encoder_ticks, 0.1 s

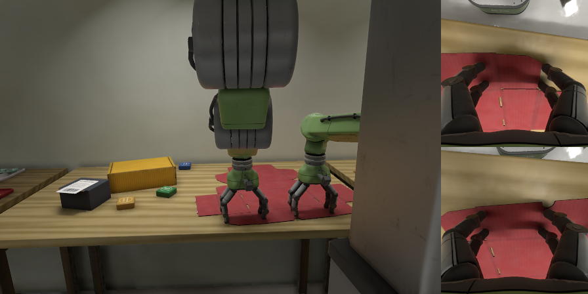R joints -16 -22 68 35 29 -96 -44, 444 -91 17, 1 0 -100, 1 100 0, 97, tips 18 -56 147, 18 57 146, -18 53 146, -18 -58 146. L joints -10 -23 63 42 31 -99 -50, 443 126 16, 1 -2 -100, 0 100 -2, 95, tips 18 54 147, 18 -57 146, -18 -57 146, -18 54 147. Torso joints 775. Base. Camera -296 272 402, 97 -11 -23, -11 -99 -3
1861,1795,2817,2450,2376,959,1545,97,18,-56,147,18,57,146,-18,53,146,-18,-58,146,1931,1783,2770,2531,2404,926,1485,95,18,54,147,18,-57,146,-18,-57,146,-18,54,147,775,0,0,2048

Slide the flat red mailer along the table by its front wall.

1858,1803,2809,2441,2377,958,1546,94,18,-55,147,18,55,147,-18,57,146,-18,-52,147,1926,1788,2764,2526,2393,927,1486,81,18,52,147,18,-50,147,-18,-51,147,-18,51,147,775,0,0,2048
